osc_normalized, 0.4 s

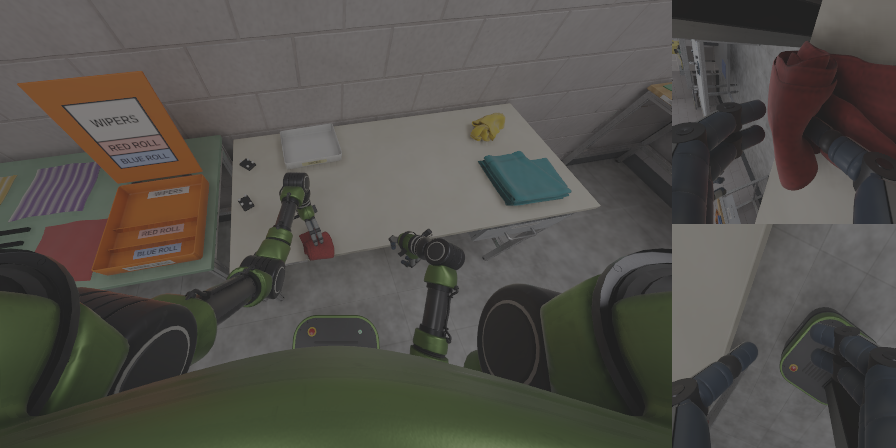R 382 -231 882, 14 2 -99, -75 -65 -12, 43, tips 0 -30 145, 12 29 147, -12 29 147. L 449 73 846, -77 -35 -53, 48 22 -85, 30, tips 0 25 146, 12 -23 147, -12 -23 146. Base. Head 0 62. Camera 97 0 1645, 47 0 -88, 0 -100 0

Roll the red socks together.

[0.000, 0.000, 0.000, 0.000, 0.000, 0.000, 0.33, 0.000, 0.000, 0.000, 0.000, 0.000, 0.000, 0.000, 0.000, 0.000, 0.049, 0.017, -0.004, 0.000, 0.000, 0.000, 0.55, 0.000, 0.000, 0.000, 0.000, 0.000, 0.000, 0.000, 0.004, 0.006, 0.000, 0.000, 0.000, 0.000, 0.000]
